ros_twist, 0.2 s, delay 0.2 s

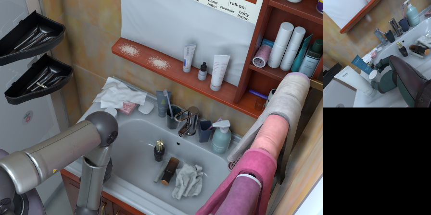R 406 220 175, 7 96 -26, 100 -7 0, 29, tips 15 25 124, 24 69 125, 6 69 125, -10 43 56, -22 41 51. Camera 113 -543 1542, 37 47 -80, 82 -57 4

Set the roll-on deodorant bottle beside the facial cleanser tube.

twist: {linear: {x: 0.000, y: 0.000, z: 0.000}, angular: {x: 0.00, y: 0.00, z: 0.00}}
gripper: {position: 0.014}
thumb: {thumb_x: 0.003, thumb_y: -0.007, thumb_z: 0.004}
index: {index_x: 0.000, index_y: 0.000, index_z: 0.000}
middle: {middle_x: 0.000, middle_y: 0.000, middle_z: 0.000}
ring: {ring_x: 0.000, ring_y: 0.000, ring_z: 0.000}
little: {little_x: 0.000, little_y: 0.000, little_z: 0.000}
